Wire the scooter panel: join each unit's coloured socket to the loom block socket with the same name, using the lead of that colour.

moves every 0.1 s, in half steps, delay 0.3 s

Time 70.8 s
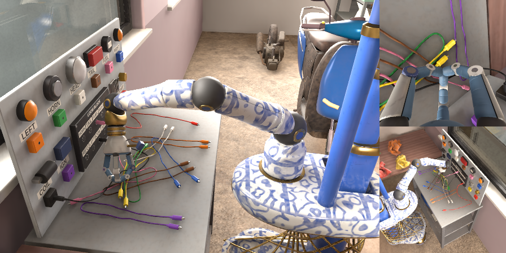C531 R446671455505585448418474450000t500493634i508503634m495505634e515595459

R500514475500498500500
R501520479t500499499m497501500
R501524485
R500522494i499500500
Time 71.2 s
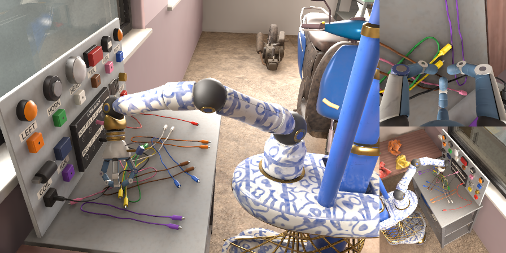C531 R446673450505585448418474449025t500478633i517510633m484511632e516595457

R501518498m500499500
R500514500
R502516501t500503500i498499500m502498500e496512494
R504518501t500504501i496498500m504497500
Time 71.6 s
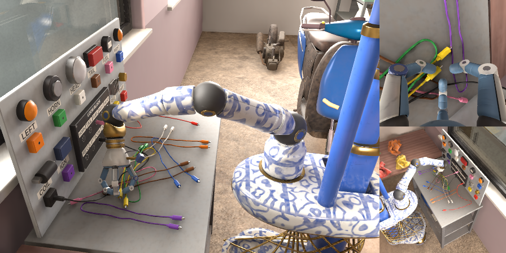C531 R446678447506585448418474449029t500477632i520511633m481512632e515597455

R504520499i496498500
R503522499t500502502i496497500m503496500
R501520496498498499500t500496502i496497500m502495500
R499520496t500495503i496497500m500496501
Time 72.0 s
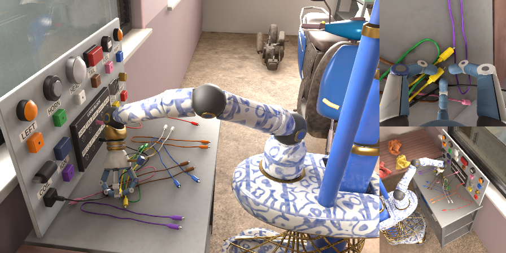C531 R447679447506585448418474449025t500481630i518510633m483512632e515598454

Ri495498500m497497501
R499518497i495498500
Ri495498500m497498501
R501516498t500497504i499499499m499497501
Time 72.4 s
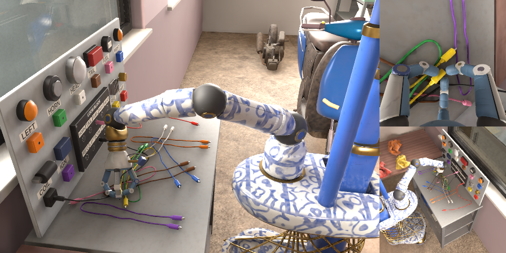C531 R447680447505585448419473448017t500483628i512507633m486512632e515598454

R503516499t500500502i496497496m502495498
R503510499i496497496m503495498
R503502499m503494498
R501492498t500500503i496498498m502495499
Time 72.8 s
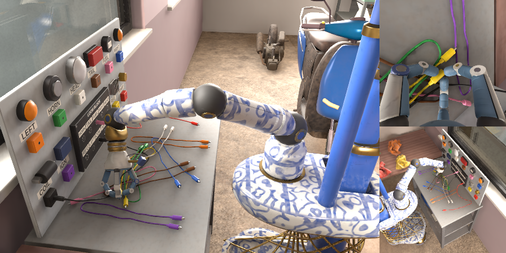C531 R447680447505585448419473448015t500483629i509506633m486512631e515598454

R501484498t500501502i496498498m503495499
R501478498t500503500i496498498m504495498
R500474500t500505498i495497497m505495497
R500474500t500506497i495497497m505495497
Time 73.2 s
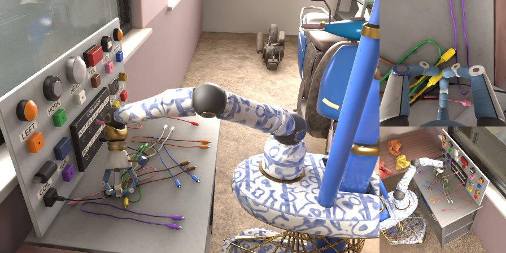C531 R447679447506585448419474448009t500483631i505503630m489509630e516597455

R500478500t500507496i495497497m506494496
R500486500t500505498i494498497m506496496
Rt500499503i502502504m498501503
Rt500502503i499501504m501500503
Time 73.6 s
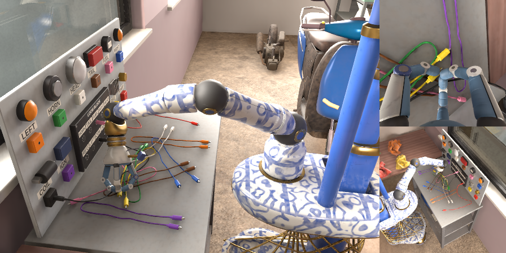C531 R447675447506585447419474448002t500486630i503500628m491505629e517595455

Rt500503502
Rt500505501i497499502m503498501
Rt500501500i501501500m501500500
R504492499500502500500t500496499i510506499m496502499
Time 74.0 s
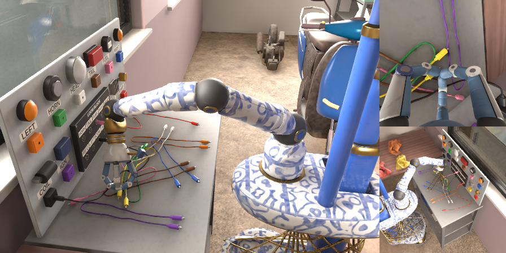C531 R447673447506585447419474448002t500488633i503501632m490506632e517594455

R511480500500504500500i510506499
R505468498504518499500
R492462497509536499500
R474466501509554499500
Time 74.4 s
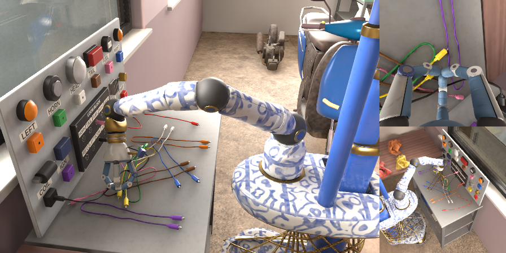C531 R448671447505585447418473449010t500486633i510505632m488507632e518592455

R456476504506564500500e522488474
R446490502504568501500e515502469
R442502501503570503500
R442510503499570504500
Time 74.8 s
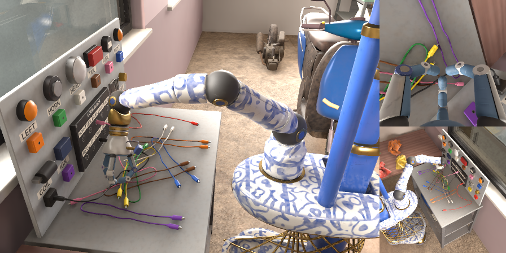C531 R443664447488588453405477480014t500485632i513508633m487508632e524587451

R446516504495568507500
R449522505495558507500
R453524502495546507500e493528476
R461524503496528505500e488528485
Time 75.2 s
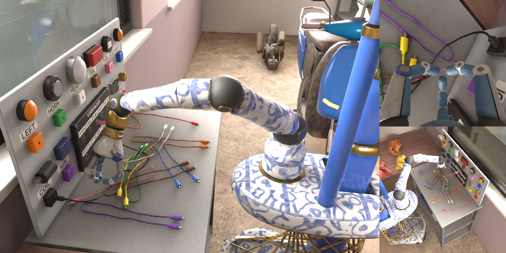C531 R432665448469587463406476523014t500485632i513508633m487508632e525588446

R472518501e487522495
R487512502e489514500
R496506501
hold
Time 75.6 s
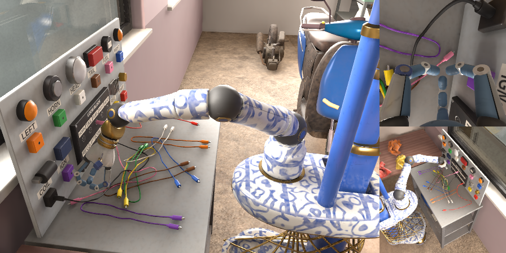C531 R422670449456585471417474549014t500485632i513508633m487508632e523594442

hold
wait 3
R488512492
R479524482
R478534479499500502500
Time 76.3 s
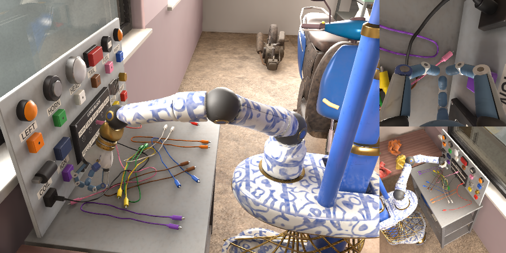C531 R421671449456585471417474549014t500485632i513508633m487508632e523595442

R483536481
R491532490
R495526496t500503500i497498500m502499500
R500516500t500505500i495497500m504498500
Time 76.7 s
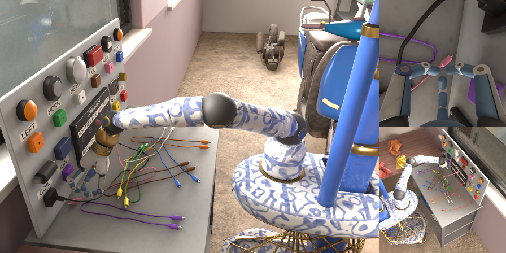C531 R417677445455585471417473549014t500485632i513508633m487508632e520601442

R499514502i499500500
R499516502t500504500m504498500
R500518500501500498500t500504500m504498500
Rt500504500i500500501m504497500
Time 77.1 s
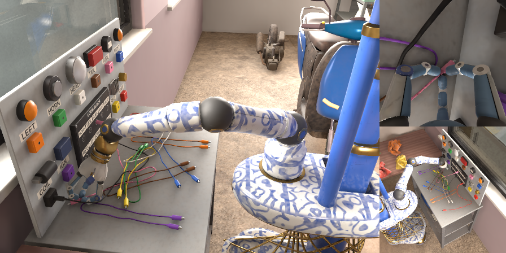C531 R416680444455584471417473549010t500488632i513508633m489506633e519602442

Rt500502499i496497499m504497498
Rt500503498i494496498m505496496
R497512501
R497506501
R497498501i494496498
R497490501
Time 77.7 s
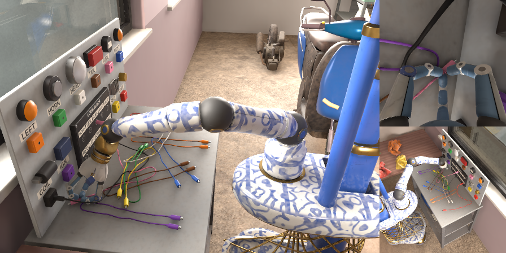C531 R417680444455584470417473549008t500491632i514509632m492505633e519602442

R500480500t500505496i496497498m506496495
R500472500i496498499m507495495e508492496
R502468501t500506496i497498498m507494494e508492496
R500470500i497498499m508494494
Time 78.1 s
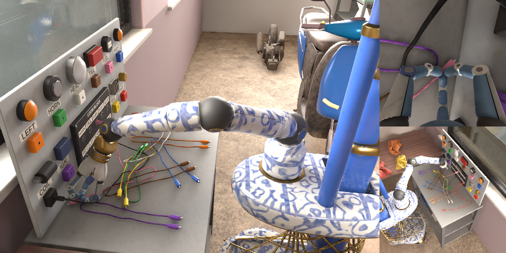C531 R416679445456585471417474549004t500491633i510506630m492506633e519602443

R500470500t500507496i497498498m508493493
R500482500i496498498m509493493
Rt500508495i495497497m510492492
hold
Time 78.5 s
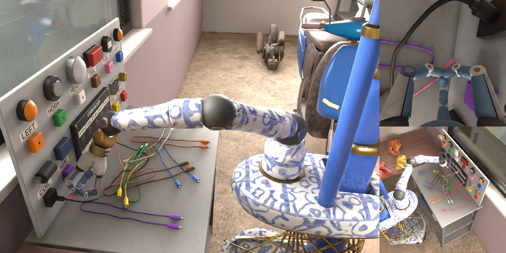C531 R416673445455585471417473549001t500492632i507504629m493506633e521599443

Rt500509494i494496495m511491490
hold
R502498501
R509492503
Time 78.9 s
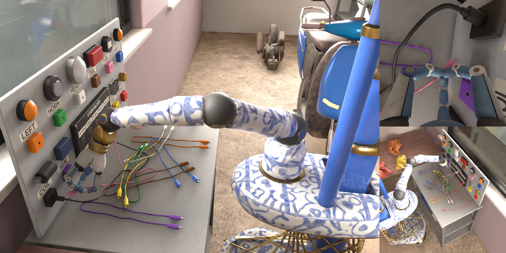C531 R416671445455585471417473549001t500492632i507504630m493507633e521599443

R521482507
R536468523500502500500
R551454541498504499500
R558444563496510499500t500509493i492496494m512490489e541440510
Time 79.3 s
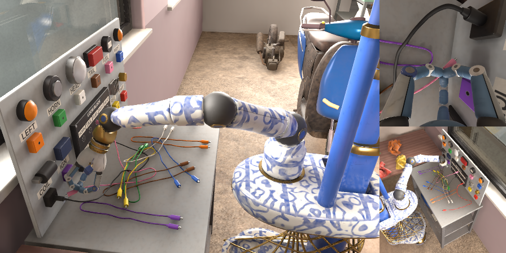C531 R418670445455585471417473549000t500493633i507504630m494506633e522596442

R560442576493514495500t500511492i491495493m513489488e539442516
R557442586491520495500t500512491i490494492m515489486e536444525
R555444591491524495500i489494491m516488485e534448531
R551446595491524495500e530456534
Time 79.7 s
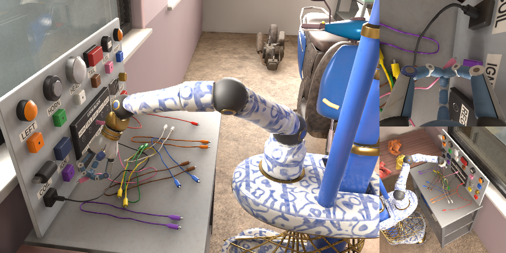C531 R428660455454584471420474554000t500493632i507504630m494506633e531584444

R548446598489524496500t500512491e525460537
R545448601489524496500e521466537
R545450601489524496500e516470538
R543452600489524496500e513474541
